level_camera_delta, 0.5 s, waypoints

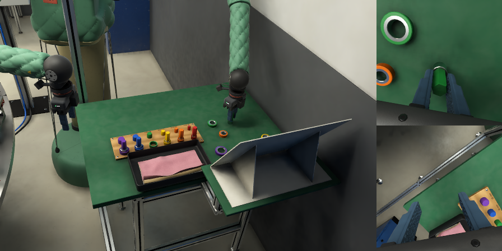R -367 759 893, 0 100 0, 5 0 100, 59. L 275 950 1213, 0 100 0, 68 0 74, 21. Base. Camera 1771, 5 64 76, 100 -7 0

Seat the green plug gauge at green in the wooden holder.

R500500500 L500498500500499500490 B500500500
